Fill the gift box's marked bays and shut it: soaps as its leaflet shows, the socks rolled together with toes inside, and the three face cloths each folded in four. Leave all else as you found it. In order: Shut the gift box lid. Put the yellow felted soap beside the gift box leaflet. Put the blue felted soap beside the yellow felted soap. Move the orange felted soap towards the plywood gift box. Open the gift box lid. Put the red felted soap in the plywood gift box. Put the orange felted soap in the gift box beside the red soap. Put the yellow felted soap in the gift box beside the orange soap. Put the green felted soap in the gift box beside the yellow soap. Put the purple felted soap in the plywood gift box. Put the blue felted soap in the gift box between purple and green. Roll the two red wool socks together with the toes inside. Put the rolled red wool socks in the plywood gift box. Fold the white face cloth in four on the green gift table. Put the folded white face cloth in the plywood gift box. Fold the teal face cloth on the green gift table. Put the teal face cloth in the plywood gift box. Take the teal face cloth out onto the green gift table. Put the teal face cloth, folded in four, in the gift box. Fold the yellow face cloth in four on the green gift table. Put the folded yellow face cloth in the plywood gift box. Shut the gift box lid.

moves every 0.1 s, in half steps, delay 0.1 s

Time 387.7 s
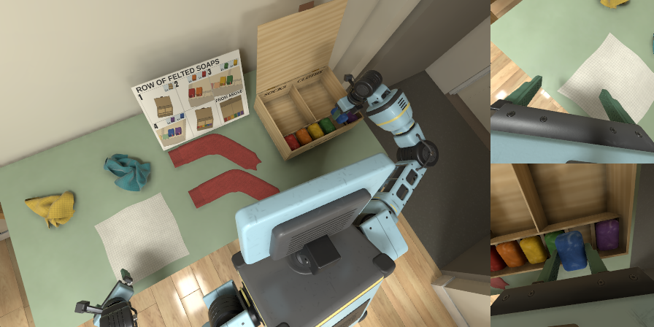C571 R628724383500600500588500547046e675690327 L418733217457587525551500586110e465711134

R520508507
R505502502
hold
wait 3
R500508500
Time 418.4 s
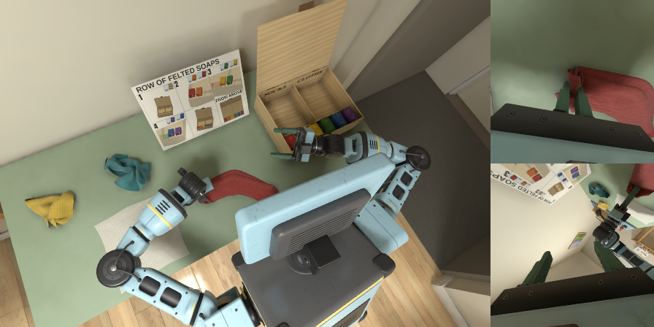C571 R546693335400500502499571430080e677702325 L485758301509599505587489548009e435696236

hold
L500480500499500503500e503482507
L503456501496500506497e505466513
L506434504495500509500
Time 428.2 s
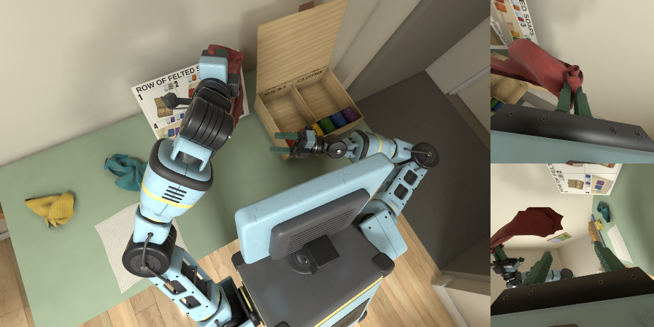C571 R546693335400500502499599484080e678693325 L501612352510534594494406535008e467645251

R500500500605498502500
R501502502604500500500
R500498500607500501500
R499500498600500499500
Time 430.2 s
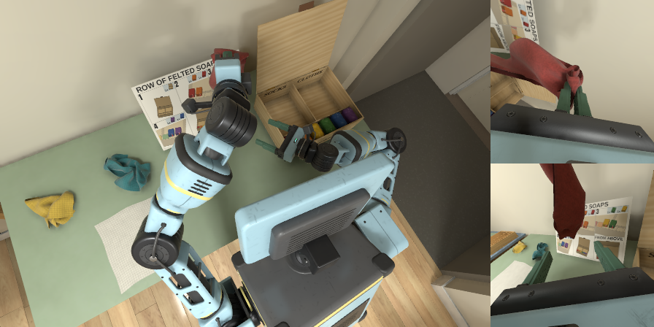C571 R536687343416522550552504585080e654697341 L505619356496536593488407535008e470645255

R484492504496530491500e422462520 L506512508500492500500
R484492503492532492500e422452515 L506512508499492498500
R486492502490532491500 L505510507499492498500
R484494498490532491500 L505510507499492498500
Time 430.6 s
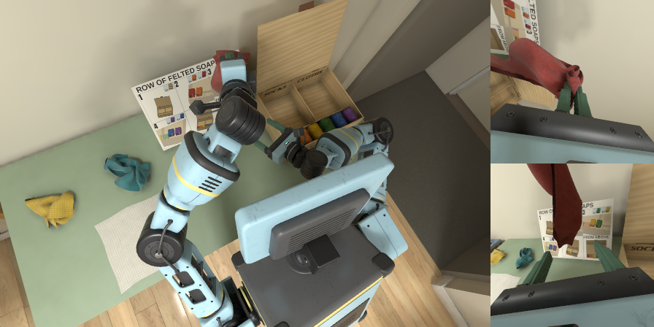C571 R533685344432530567570502571080e637689346 L506622358491536593485407535008e473645256

R481496497490532491500 L506512508499492498500
R481494497492532492500e418456491 L506512508500492500500
R482494494492532492500e428444485 L505512507502492499500
R484492492490532491500e430442477 L507510506501494497500
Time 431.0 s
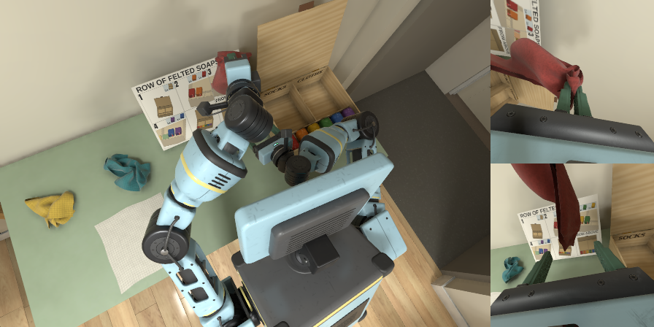C571 R529684343452539578586502552080e618680346 L507624360485537592483408534008e475645257

R483492490491532493500e434442471 L507510506499494498500
R485496489493526494500e450450473 L503512507499494498500
R491496493496518495500e468466481 L504506505500494500500
R496496495497510497500
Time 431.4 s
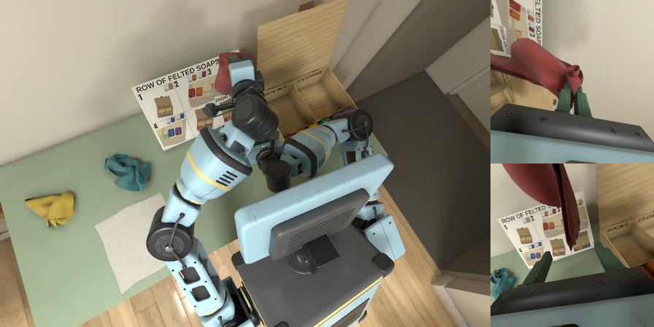C571 R525683341470545584594501534080e604667341 L508626361482537591480408534008e477645259

L503502501
R498500501
hold
hold
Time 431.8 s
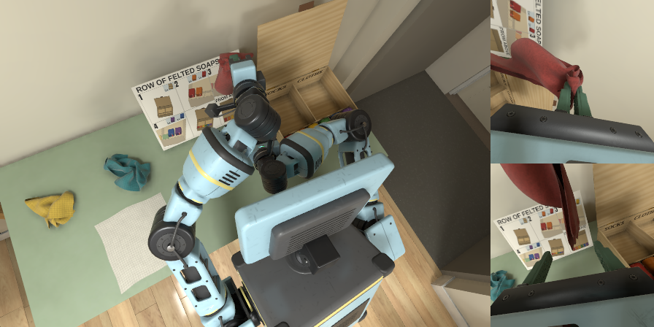C571 R524682341474547584596500529080e601665339 L509627361480537591480408533008e478645259

hold
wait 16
R498506512e507490497
R495514524500502500500e514482496
R491520536e514484496
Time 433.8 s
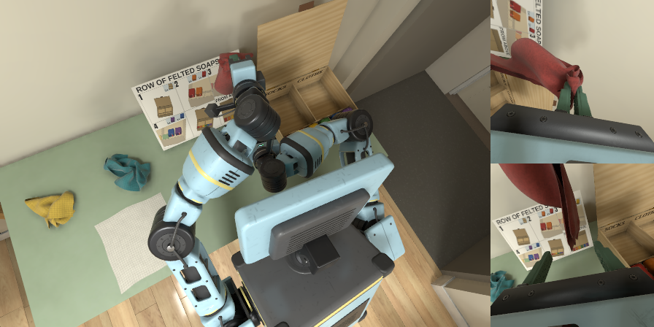C571 R524683343474547584596500529080e602665339 L508627361480537591480408533008e478645259

R487522542500502500500e512488497
R489524546500504500500e505502502
R489524546500504500500e500514506
R488526544500502500500
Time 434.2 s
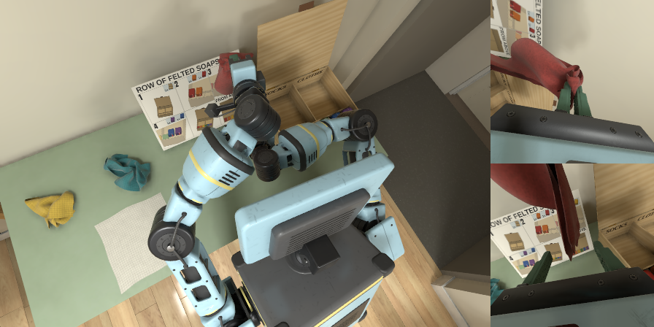C571 R522688352477547585596500526080e604663339 L509627361480537591480408533008e478645259

R488526544500504500500
R486524545
R487524542500502500500
R491520534500502500500
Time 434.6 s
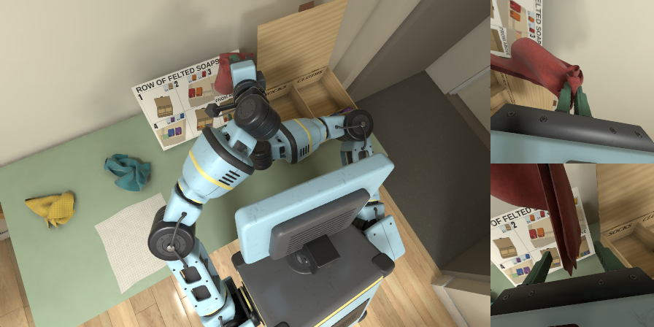C571 R519694362479547586597500524080e604667340 L508627361480537591480408533008e478645259

R495512524
R498506512
hold
hold
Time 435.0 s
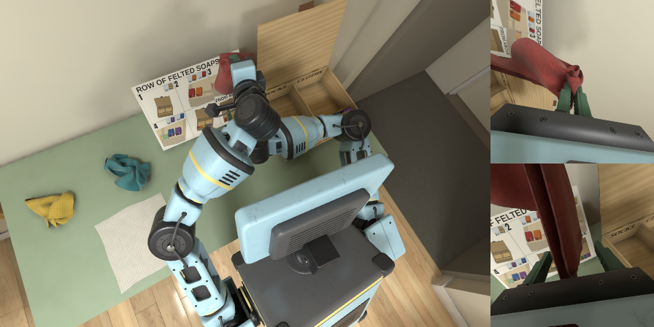C571 R518696367479547586597500523080e604669341 L509627361480537591480408533008e478645259

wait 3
R500500500500502500496
hold
R498500501500500500496
R500500500
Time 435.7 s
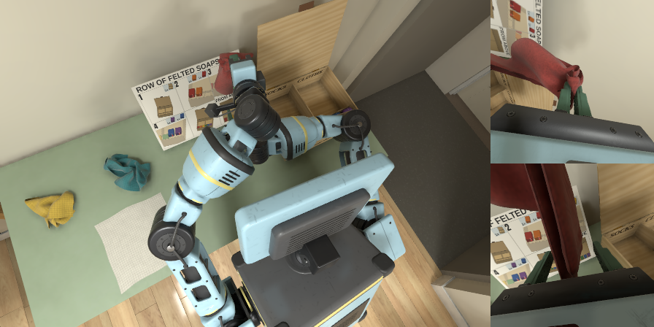C571 R518696367480547586597500523076e603669341 L509627361480537591480408533008e478645259

R500500500500500500496
hold
R500500500500500500496
hold
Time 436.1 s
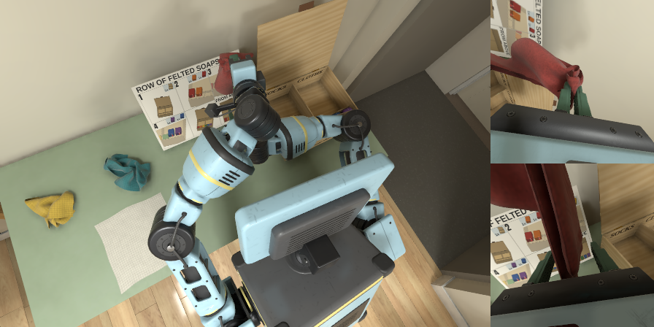C571 R518696367480547586597500523064e603669341 L509627361480537591480408533008e478645259

R500500500500500500496
hold
R500500500500500500496
hold
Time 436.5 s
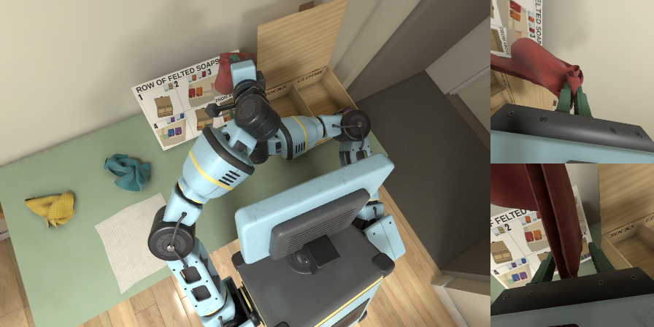C571 R518696367480547586597500523060e603669341 L509627361480537591480408533008e478645259

R500500500500500500496
hold
R500500500500500500496
hold
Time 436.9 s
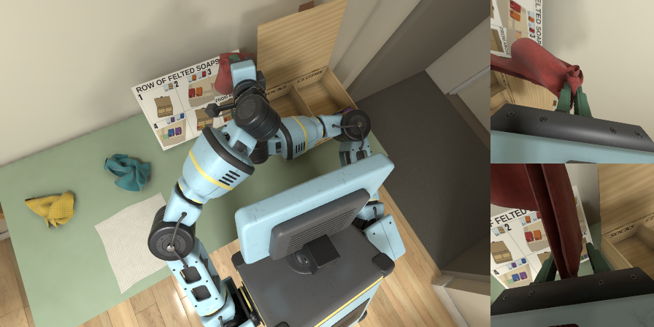C571 R518696367480547586597500523048e603669341 L509627361480537591480408533008e478645259

R500500500500500500496
hold
R500500500500500500496
hold
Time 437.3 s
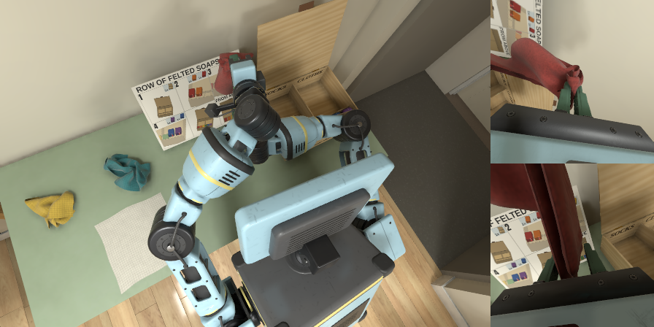C571 R518696367480547586597500523044e603669341 L509627361480537591480408533008e478645259

R500500500500500500496
hold
R500500500500500500496
hold
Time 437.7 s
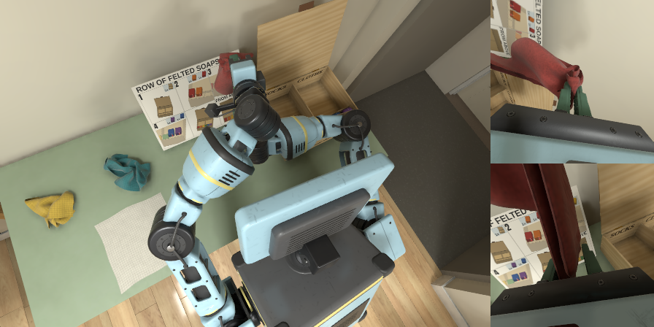C571 R518696367480547586597500523032e603669341 L509627361480537591480408533008e478645259

R500500500500500500496
hold
R500500500500500500496
hold
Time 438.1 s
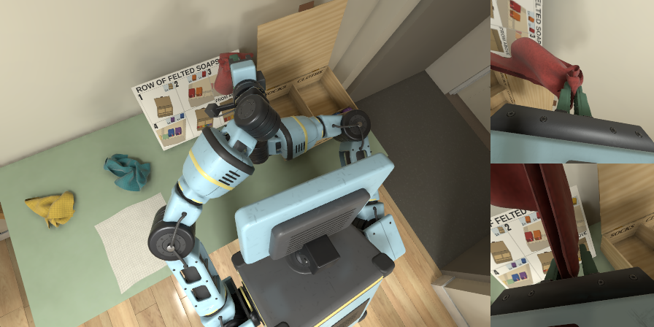C571 R518696367480547586597500523024e603669341 L509627361480537591480408533008e478645259

R500500500500500500496
hold
R500500500500500500496
hold
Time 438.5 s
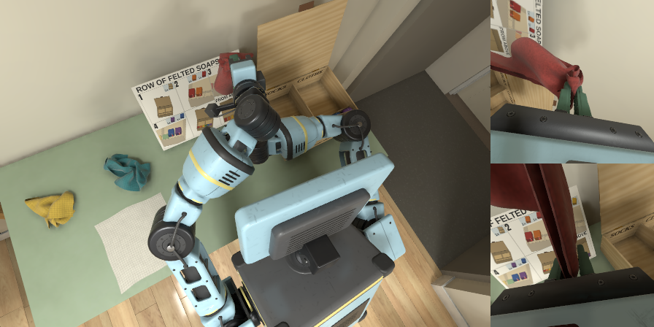C571 R518696367480547586597500523020e603669341 L509627361480537591480408533008e478645259

R500500500500500500496
hold
R500500500500500500497
hold
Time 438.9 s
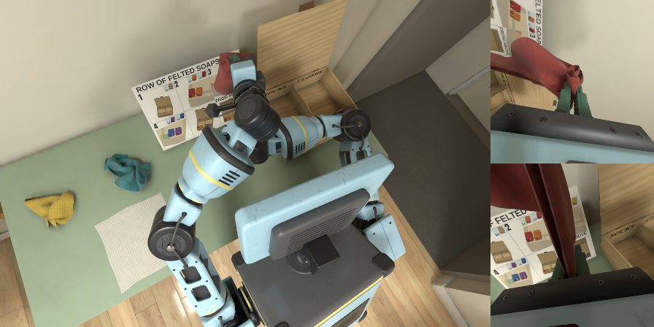C571 R518696367480547586597500523008e603669341 L509627361480537591480408533008e478645259

R500500500500500500497
hold
hold
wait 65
R497496499503494501500 L497502493500504500500
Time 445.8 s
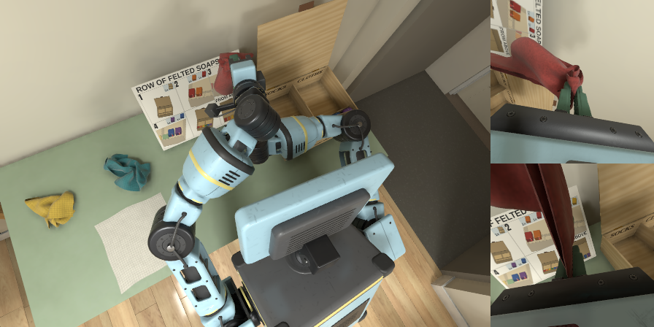C571 R518696367480547586597500523004e603669341 L509627361480537591480408533008e478645259

R497494497505486502500 L494504485498510501500
R496490495506480504500 L489508479498516501500
R493488494507474506500 L490510476496518502500
R493488494507472506500 L492512475496520502500
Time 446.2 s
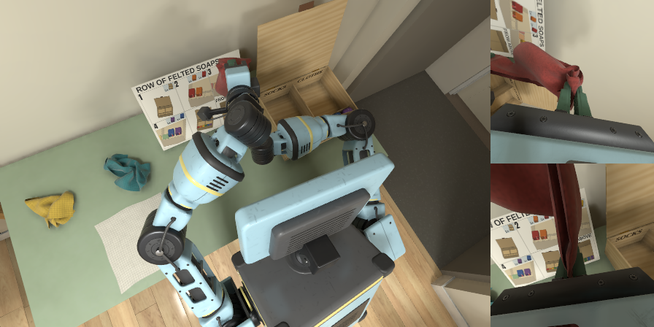C571 R517694366469543585594501534004e607669342 L507628358488538592484408536008e472646257

R494488496509474505500 L494514474496520502500
R493488494509474505500 L494516474496520502500
R494488492507474506500 L494516474496520502500
R495488493508474508500 L494516476498520501500
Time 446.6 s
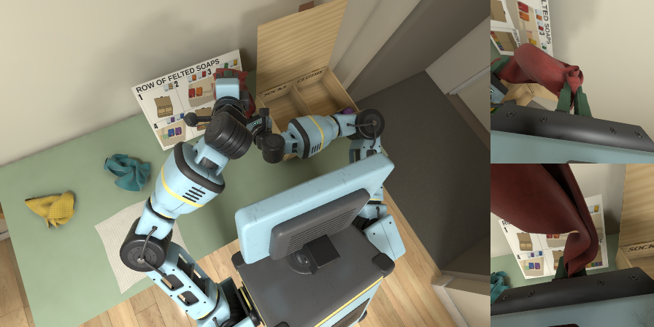C571 R516692365451536579585502553004e616671344 L505631352502540591492409540008e463650253

R495488493509474507500 L496518476496518502500
R494488492509472505500 L499520477496518502500
R494486492507472506500 L501520478496520502500
R496486491507474506500 L503520477496520502500
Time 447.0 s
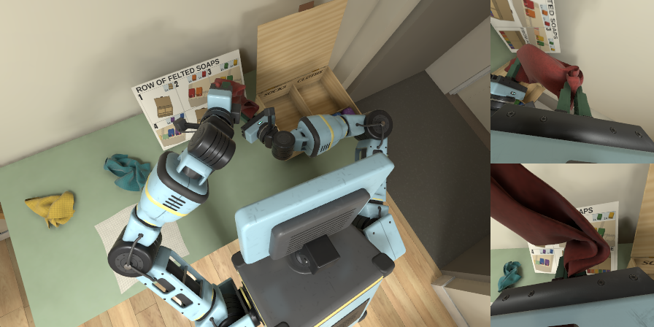C571 R515689363434529569573501569004e624673344 L505636347514542589499410543008e456655250

R496488491507474506500 L504522479497520503500
R495488489506474508500 L506522478497520503500
R495488489504474509500 L504524479497520503500
R495486489504474509500 L506526478497520503500
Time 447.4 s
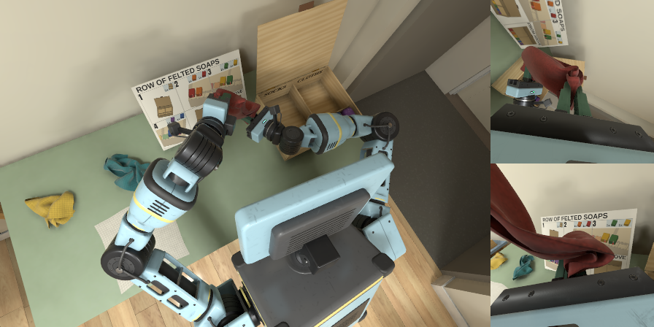C571 R514686361420522556558501582004e632677345 L505640341527545585508411544008e451660248

R497486488502472510500 L506528478497518503500
R496488486502472510500 L509530479498520505500
R496488486504474509500 L508532477498520505500
R497486488504474509500 L508534477495520504500
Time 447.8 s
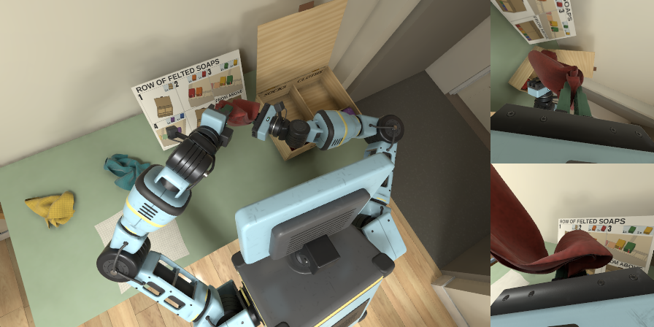C571 R513683358409514539540502592004e639680344 L507646336538547580517412544008e447666246

R498486486502474510500 L508534477495520504500
R498488486502474510500 L509536479497520503500
R498488486502474510500 L510538478497520503500
R498488486504474509500e512498497 L510538478497518503500
